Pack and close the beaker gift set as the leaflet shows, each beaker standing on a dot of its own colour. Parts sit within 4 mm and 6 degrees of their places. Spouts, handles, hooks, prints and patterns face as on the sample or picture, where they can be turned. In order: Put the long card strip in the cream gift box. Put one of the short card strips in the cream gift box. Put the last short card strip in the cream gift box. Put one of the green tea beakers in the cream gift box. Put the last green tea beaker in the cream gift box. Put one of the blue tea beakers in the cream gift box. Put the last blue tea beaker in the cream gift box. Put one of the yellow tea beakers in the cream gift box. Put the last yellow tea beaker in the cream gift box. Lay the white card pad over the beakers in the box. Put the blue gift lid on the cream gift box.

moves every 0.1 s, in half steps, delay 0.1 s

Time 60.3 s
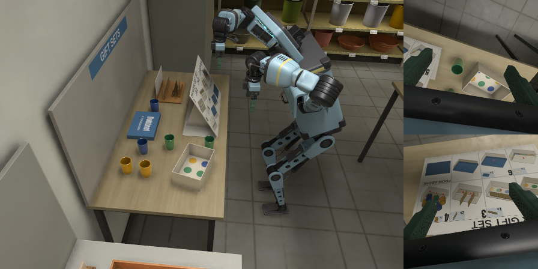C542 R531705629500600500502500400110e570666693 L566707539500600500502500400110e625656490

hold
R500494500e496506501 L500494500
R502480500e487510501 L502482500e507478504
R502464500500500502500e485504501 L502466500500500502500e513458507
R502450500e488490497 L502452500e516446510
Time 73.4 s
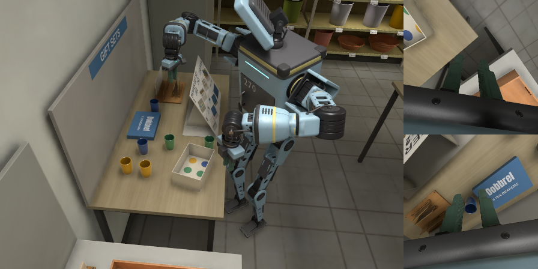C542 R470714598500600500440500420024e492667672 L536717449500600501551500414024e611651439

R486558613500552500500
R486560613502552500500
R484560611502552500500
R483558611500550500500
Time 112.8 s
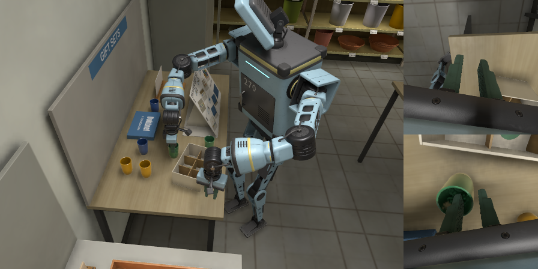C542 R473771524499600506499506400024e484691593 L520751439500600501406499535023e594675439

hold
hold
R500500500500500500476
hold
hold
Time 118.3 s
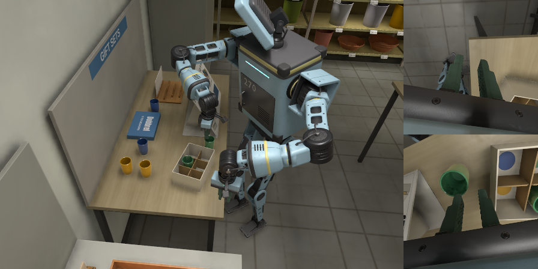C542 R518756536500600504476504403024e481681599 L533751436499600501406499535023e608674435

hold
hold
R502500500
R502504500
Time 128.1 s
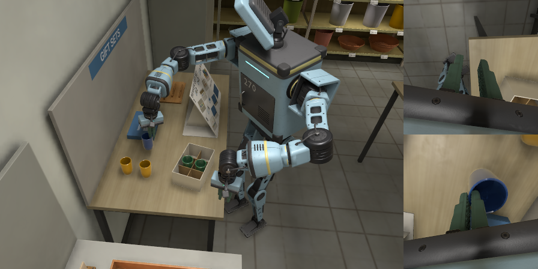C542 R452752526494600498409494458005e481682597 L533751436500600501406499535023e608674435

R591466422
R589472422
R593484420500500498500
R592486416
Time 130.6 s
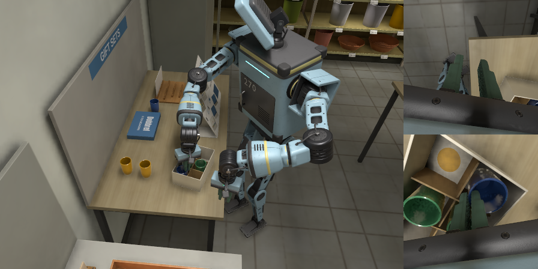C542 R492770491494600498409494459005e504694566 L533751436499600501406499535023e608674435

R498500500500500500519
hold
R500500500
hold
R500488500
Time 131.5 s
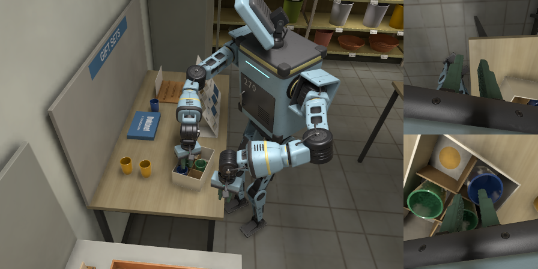C542 R491763493494600498409493458024e498688570 L533751436499600501406499535023e608674435

R457476596502490498500
R449490611502488498500
R450496615501488496500e443478608
R450496615501490496500
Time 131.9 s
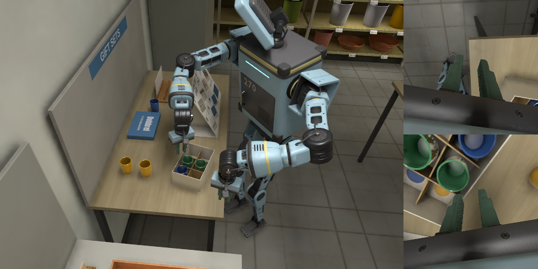C542 R482758513495600498413495452024e484683592 L533751436500600501406499535023e608674435

R450496617503490496500
R448496615504488498500
R448498615502488498500
R450498615502488498500
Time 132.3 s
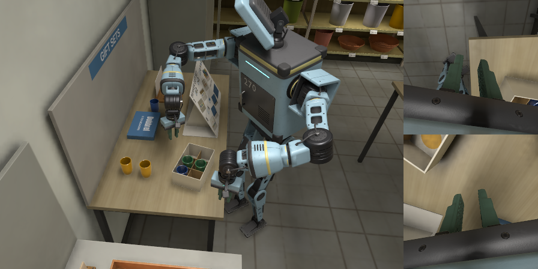C542 R471757538497600499417497444024e477680615 L533751436499600501406499535023e608674435

R448498615504490498500
R449496613504490498500
R448498613502490498500e508490594
R448498613502488498500
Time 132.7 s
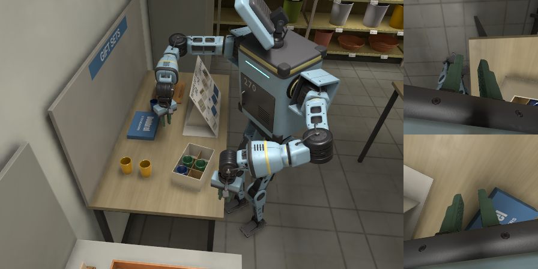C542 R460756563499600500422500438024e478679637 L533751436499600501406499535023e608674435

R448500615504490498500
R449498613504490498500
R449500613502490498500
R448500613502490498500
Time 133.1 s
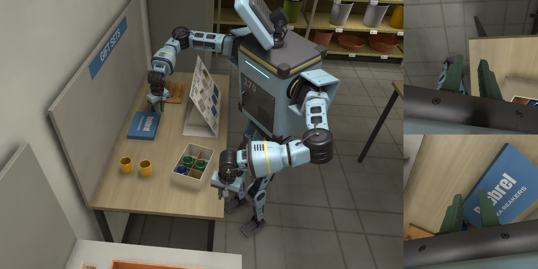C542 R449756588501600502427502432024e482679654 L533751436499600501406499535023e608674435

R448500615502488498500e525498557
R451500607502490498500e522496546
R455500596502492500500
R466502581504492500500
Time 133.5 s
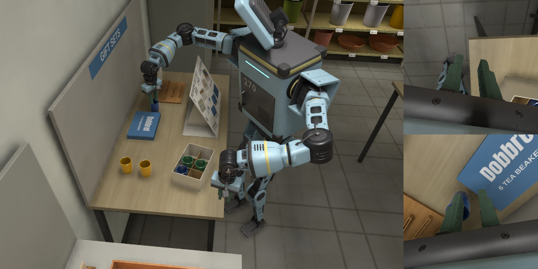C542 R439756612503600503432504427024e487679665 L533751436499600501406499535023e608674435

R475500558502494500500
R484500532
R494500513
hold
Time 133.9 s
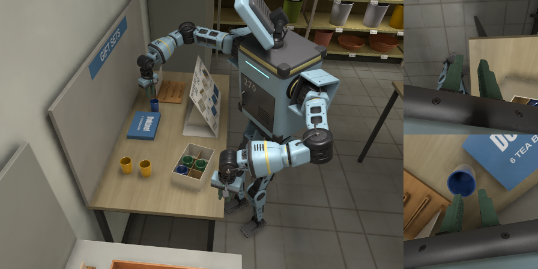C542 R434756623503600504435505424024e489680668 L533751436499600501406499535023e608674435

hold
hold
hold
R501524492502498500500
R502546486
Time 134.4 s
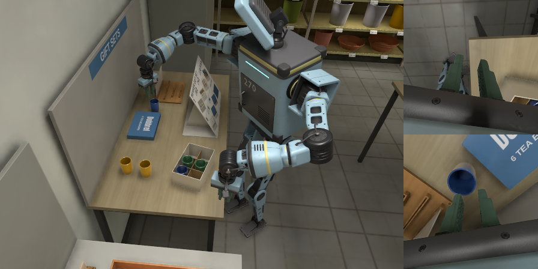C542 R434758622503600504435505424024e488680667 L533751436499600501406499535023e608674435

R503554490
R500550496
R500544498
R500536500
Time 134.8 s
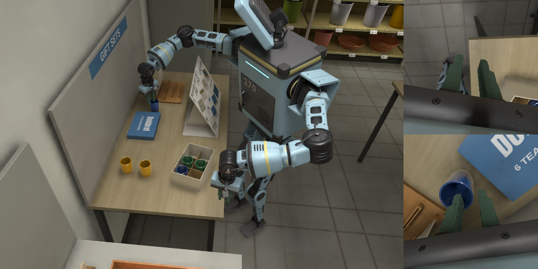C542 R434769620503600505435506424024e486684664 L533751436500600501406499535023e608674435

R500520500
hold
hold
hold
R500500500500500500476
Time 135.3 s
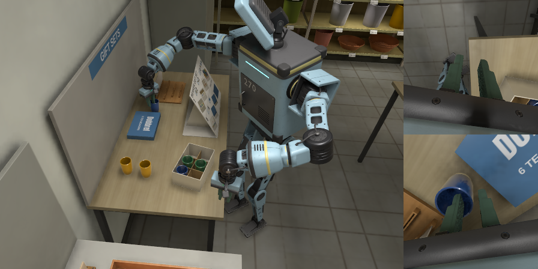C542 R434771620503600505435506424024e486685663 L533751436499600501406499535023e608674435

hold
hold
hold
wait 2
R500488500
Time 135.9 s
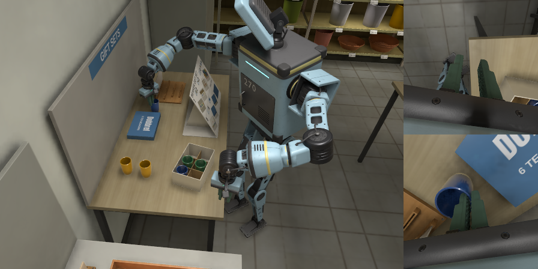C542 R434771620503600505435506424005e486685663 L533751436499600501406499535023e608674435

R500464500
R506442487e503472508
R518432466500504500500
R532438436500508500500
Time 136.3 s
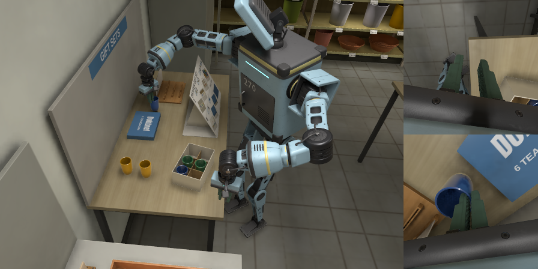C542 R435763618503600505435505424005e487680664 L533751436499600501406499535023e608674435

R547458408500510498500
R553470391500510498500
R556474386500510500500
R559474388500512500500e476484438
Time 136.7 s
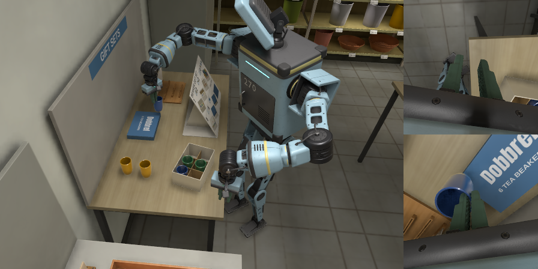C542 R445754598503600504430505429005e483678656 L533751436500600501406499535023e608674435

R561476388500512498500e475482431
R563478389500512500500e479486426
R567482389500512500500e482492422
R569480391498512500500e486490419
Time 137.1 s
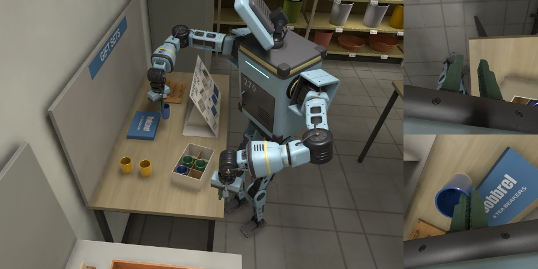C542 R458749574503600504424505436005e478675641 L533751436500600501406499535023e608674435

R572488396500512498500e489492415
R576488398500512500500
R578488398500512500500
R582494401500512500500
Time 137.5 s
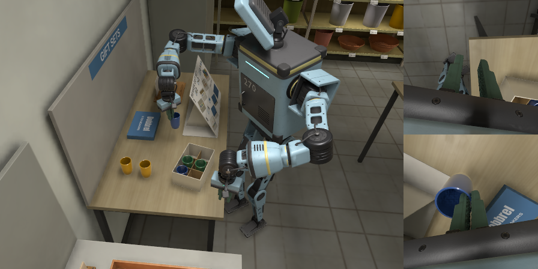C542 R474746551503600504418505443005e477674621 L533751436499600501406499535023e608674435

R585498403498514500500
R587498407498514500500e516498405
R589500408500512498500e524498402
R586498411500510500500
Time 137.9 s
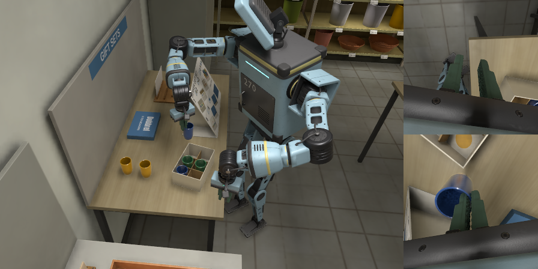C542 R492745531504600503413505451005e481674600 L533751436500600501406499535023e608674435

R578498418500510500500
R563500436498510500500
R545500454
R525500473498504500500
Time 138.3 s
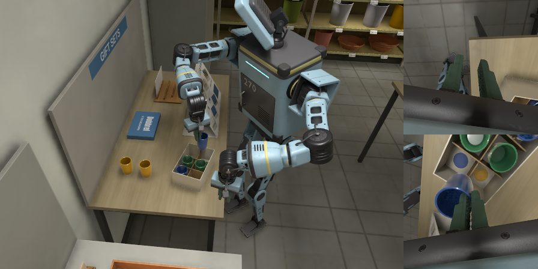C542 R507745514504600503410504457005e487675585 L533751436500600501406499535023e608674435

hold
R502500498
R498498500
hold
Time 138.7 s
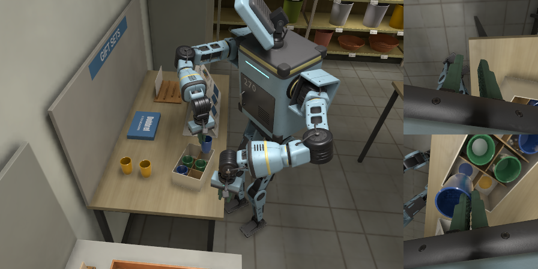C542 R509745512504600502409504458005e488675584 L533751436499600501406499535023e608674435

hold
R498522500502500498500
R498544500
R500562500
R500566500
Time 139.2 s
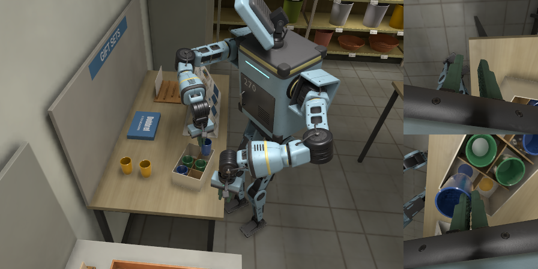C542 R509753512505600503409506459005e488679583 L533751436500600501406499535023e608674435

R500572500
R500568500
R500556500
R500542502
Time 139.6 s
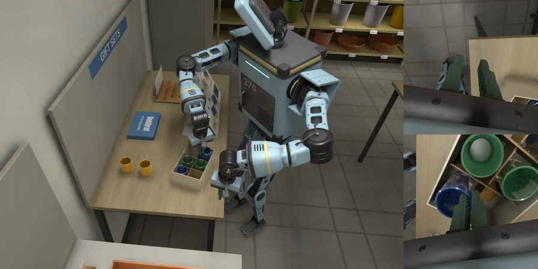C542 R509768512505600503409505458005e490688581 L533751436500600501406499535023e608674435

R500522500
hold
hold
hold
R502502500502500500519
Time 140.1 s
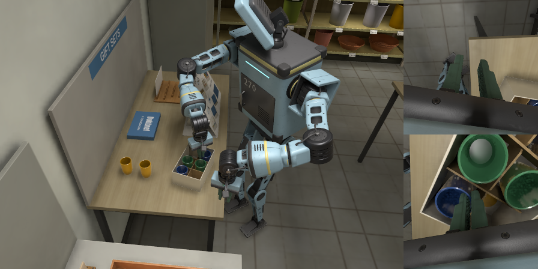C542 R509770512505600503409505458005e490690581 L533751436499600501406499535023e608674435

hold
R500502502500500500500
hold
R498486500
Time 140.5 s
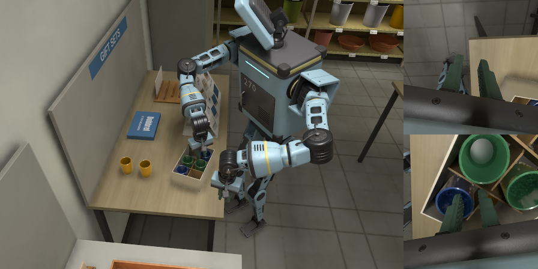C542 R509771512505600503409506458024e490690581 L533751436499600501406499535023e608674435

R500464500
R500442500
R500424498498500502500e493448507
R498426498497500504500
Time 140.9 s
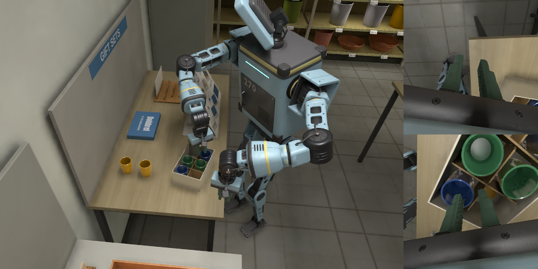C542 R509759512504600503409505458024e489683582 L533751436499600501406499535023e608674435

R496444499497500508500
R498470500497500506500
hold
R498498500
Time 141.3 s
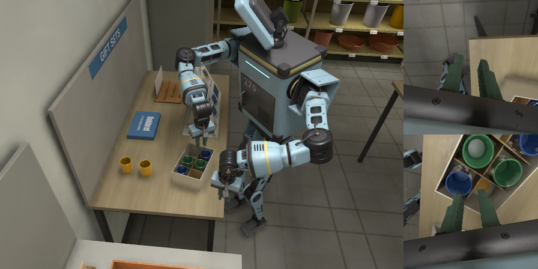C542 R509751512500600500409500458024e488677583 L533751436500600501406499535023e608674435

hold
hold
B501501501
B505506504
B511514509
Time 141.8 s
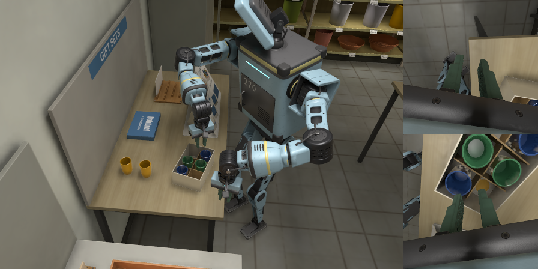C542 R509751512500600500409500458024e488677582 L533751435499600500406499535023e608674434

B517521513
R501502492 B522527517
B525531520
B527534522
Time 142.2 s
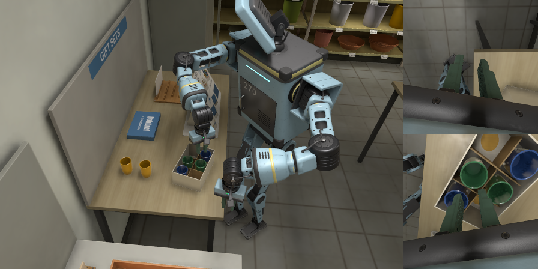C542 R510751496500600500411500454024e486677563 L538751421499600500405499531023e613674421

B527534522
B527533521
B525531520
B522527517
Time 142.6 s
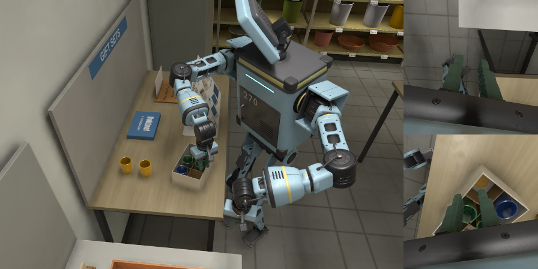C542 R513751472500600500414500449024e484677537 L545751398499600501403499524023e620674404

B517521513
B511514509
B505506505
hold
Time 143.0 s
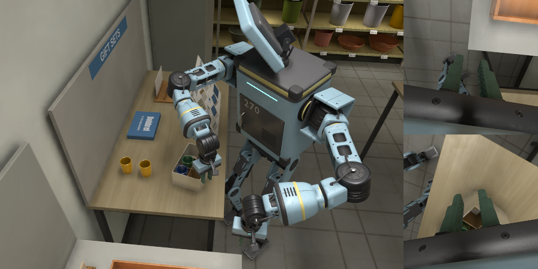C542 R515752458500600501416500446024e484677526 L550751386499600501402499521023e624674397

hold
hold
hold
hold
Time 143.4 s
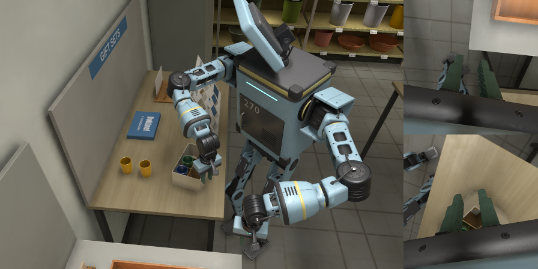C542 R515751459500600500416500446024e484677526 L550751387499600500402499521023e624674397

hold
hold
R480500514500496500500
R459500525500490500500
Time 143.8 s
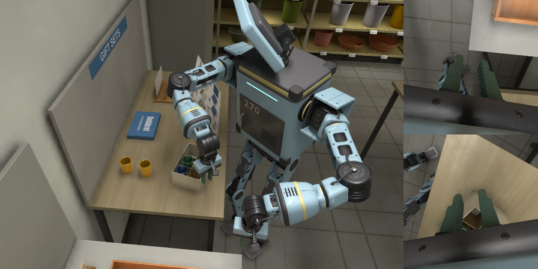C542 R515751459500600500416500445024e483677527 L550751387499600500402499521023e624674397

R435500539498486502500
R419502550498482502500
R407502558498480502500
R401504562500478502500
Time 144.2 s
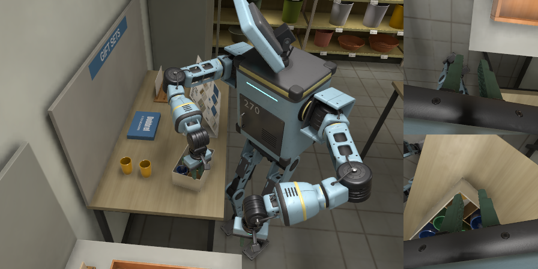C542 R500752468499600499423499436024e475676541 L550751387499600501402499521023e624674397

R397506564500476502500
R396506566500476500500
R394508566498478502500e476498577
R396508564498478502500
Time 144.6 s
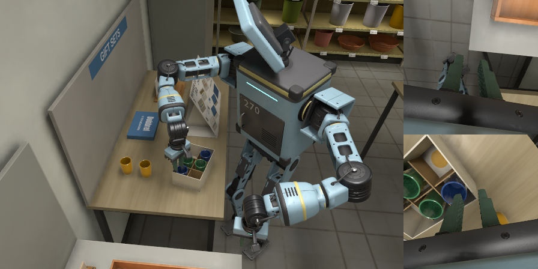C542 R478753482498600498435498424024e468676558 L550751387499600501402499521023e624674397

R397508562498476502500
R399508560498478502500
R409510556500480502500
R421510548500482502500
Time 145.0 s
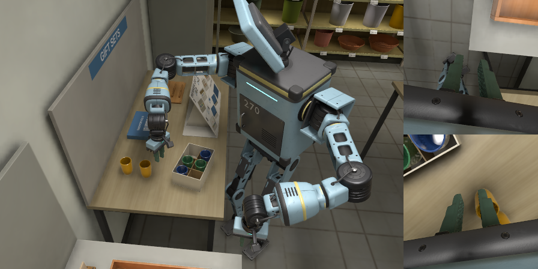C542 R456755495498600496449496414024e466678572 L550751387499600500402499521023e624674397

R439508537498486502500
R459506525498490502500
R480502514
R494500504
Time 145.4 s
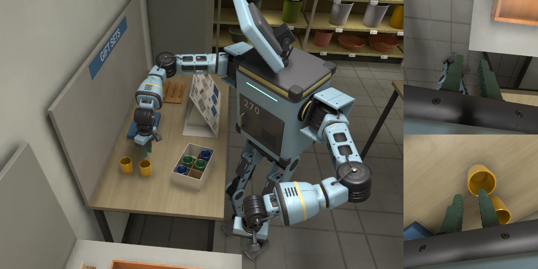C542 R444756503497600495457495410024e466680576 L550751387499600501402499521023e624674397

hold
hold
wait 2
R500500498
hold
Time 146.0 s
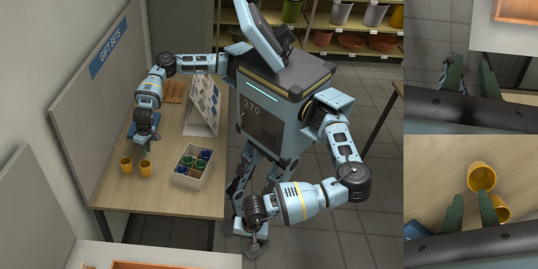C542 R444756503497600495457495410024e466680576 L550751387499600501402499521023e624674397

hold
hold
R502524498
R502548498502500498500e502516484
R502556498
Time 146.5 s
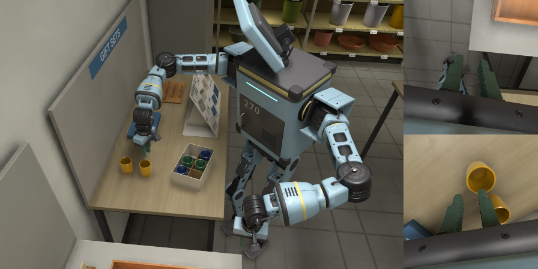C542 R444760503497600496457495410024e466682574 L550751387499600500402499521023e624674397

R500548498
R502544500
R500534502
R498520500
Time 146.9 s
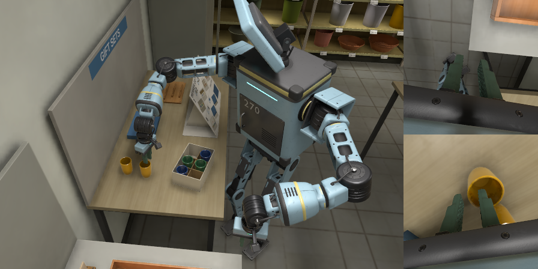C542 R445770502498600497457496410024e467686572 L550751387499600501402499521023e624674397

R500508500
hold
hold
hold
hold
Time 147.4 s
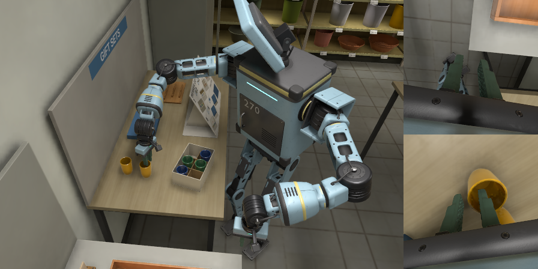C542 R444771502498600496457496410024e467686572 L550751387499600501402499521023e624674397

R500500500500500500476
hold
hold
hold
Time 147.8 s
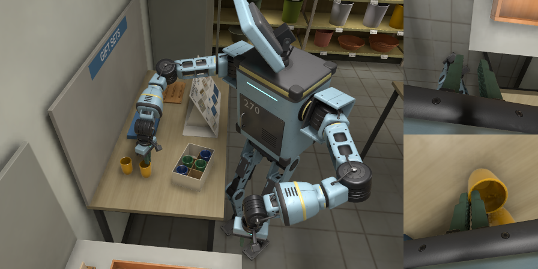C542 R444771502498600496457496410004e467686572 L550751387499600501402499521023e624674397

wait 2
R500488500
R500466502
R508438498500496500500
R522418495500490500500
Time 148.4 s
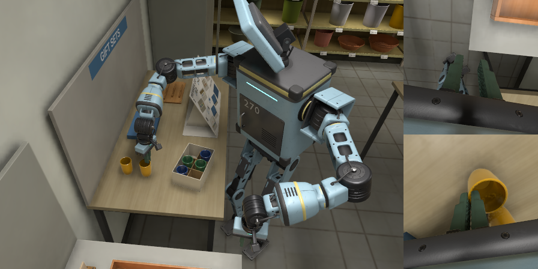C542 R445767502498600497457496410004e466683574 L550751387499600501402499521023e624674397

R548410485500478500500
R576418480500466500500
R601438474500456500500e500462494
R613462471500450500500e502472480
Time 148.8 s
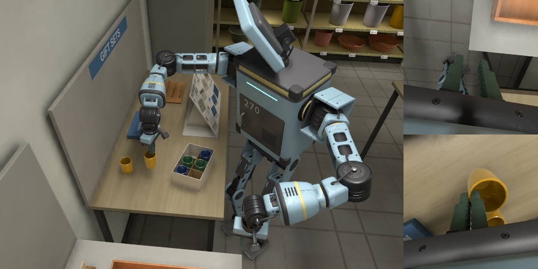C542 R457749499498600496476495403004e466674575 L550751387499600501402499521023e624674397

R621484469500446500500e503486466
R623494467500444500500e505492456
R619502471500448498500e505498448
R607498472500454498500e507498448
